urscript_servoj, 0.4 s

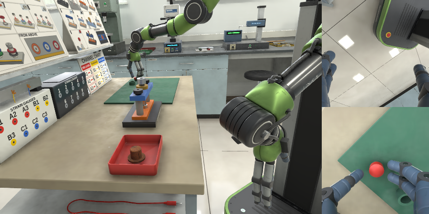R joints 66 31 50 -11 -42 -162, 322 -801 838, 0 0 -100, -20 98 0, 40, tips 0 -29 145, 12 29 147, -12 28 146. L joints -13 28 31 16 -113 25, 418 115 741, -30 7 -95, -94 -19 28, 126, tips 0 75 145, 12 -74 147, -12 -74 147. Torso joints 716. Base. Camera 884 341 1114, -50 -79 -36, -83 55 -5
servoj([1.1555, 0.5420, 0.8662, -0.1967, -0.7290, -2.8289]) # right
rq_move(175) # right
set_thumb([0.000, -0.029, 0.145]) # right
set_index([0.012, 0.029, 0.147]) # right
set_middle([-0.012, 0.028, 0.146]) # right
servoj([-0.2238, 0.4808, 0.5497, 0.2782, -1.9806, 0.4338]) # left
rq_move(0) # left
set_thumb([0.000, 0.075, 0.145]) # left
set_index([0.012, -0.074, 0.147]) # left
set_middle([-0.012, -0.074, 0.147]) # left
set_torso([0.716])
set_base([0.000, 0.000, 0.0000])

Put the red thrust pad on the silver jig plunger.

servoj([1.1557, 0.5447, 0.8473, -0.2009, -0.7114, -2.8239]) # right
rq_move(174) # right
set_thumb([0.000, -0.028, 0.145]) # right
set_index([0.012, 0.027, 0.146]) # right
set_middle([-0.012, 0.027, 0.147]) # right
set_base([0.000, 0.000, 0.0001])
